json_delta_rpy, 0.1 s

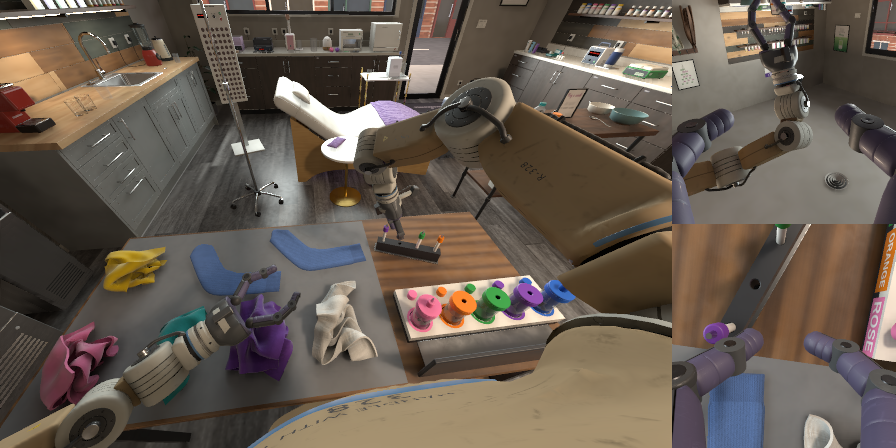R 447 -365 1003, -9 -34 -94, -99 14 5, 27, tips 0 -23 146, 0 22 147. L 346 0 1083, 35 -94 0, 94 35 0, 70, tips 0 43 146, 0 -43 146. Base. Head -22 46. Camera 79 -10 1511, 65 -27 -71, -38 -93 1

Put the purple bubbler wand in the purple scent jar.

{"right": {"position": {"x": 13.9, "y": -2.1, "z": 5.1}, "rotation": {"roll": 0.4, "pitch": -0.7, "yaw": 3.5}, "grip": 0.23}, "left": {"grip": 0.56}}
